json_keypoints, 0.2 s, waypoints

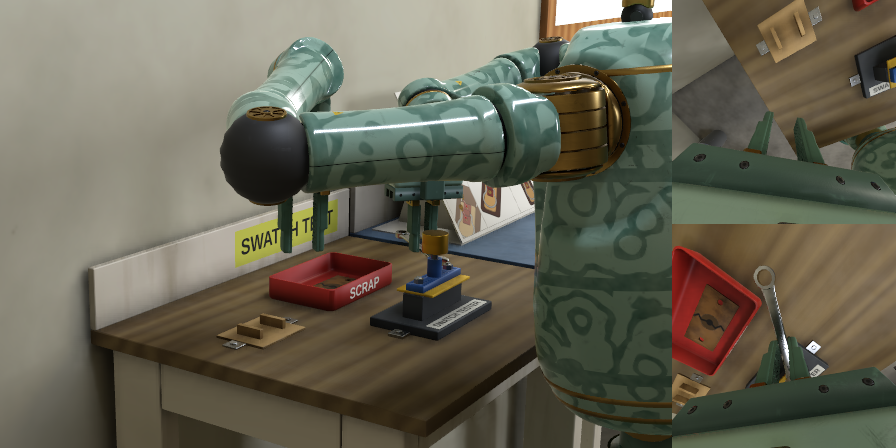R 425 -120 941, 0 1 -100, -63 -78 -1, 13. L 398 236 1024, 1 1 -100, -64 -77 -1, 30. Base. Camera -388 1345 1387, 54 -81 -24, -83 -56 1
{"right": {"points": [424.5, -121.0, 1060.5, 435.1, -106.8, 940.7, 414.5, -132.4, 940.4]}, "left": {"points": [397.1, 235.0, 1143.6, 382.1, 216.7, 1023.3, 414.0, 255.5, 1023.9]}, "base": [0.0, 0.0, 0.000]}

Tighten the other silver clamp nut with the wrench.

{"right": {"points": [447.2, -121.4, 1065.1, 453.6, -112.1, 945.2, 441.2, -128.0, 945.0]}, "left": {"points": [397.0, 235.1, 1143.6, 382.0, 216.8, 1023.3, 413.9, 255.5, 1023.9]}}
